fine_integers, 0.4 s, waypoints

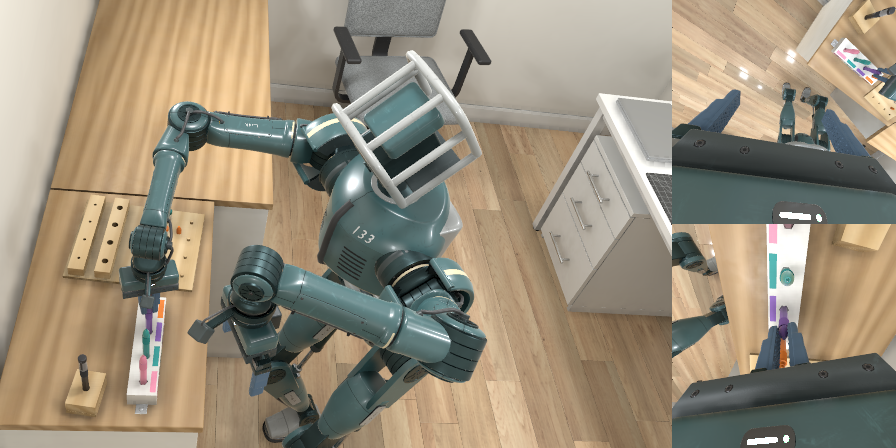R 490 -95 134, 0 0 -100, 100 -8 0, 12. L 439 254 451, 0 0 -100, 0 -100 0, 110. Base. Camera 734 791 1428, -41 -55 -72, -89 42 19
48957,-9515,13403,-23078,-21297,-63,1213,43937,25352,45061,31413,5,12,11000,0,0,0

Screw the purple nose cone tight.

48973,-9523,13295,-24749,-19325,-52,0,43958,25351,45052,31412,6,9,11000,-19,-15,-1
